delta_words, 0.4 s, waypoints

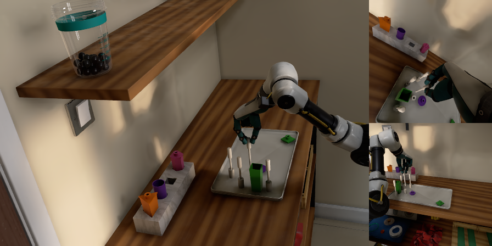R 111 599 1003, 0 100 -1, -87 0 50, 6, tips 15 34 124, 24 54 126, 7 57 125, -10 40 64, -22 39 58. Base. Camera 758, -6 46 89, 99 14 0

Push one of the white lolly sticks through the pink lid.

R left 140 up 43 away 10 tipnear 4 cw 11 close 6t500503499i499498499m500499499r500500501l500500500 B500500500
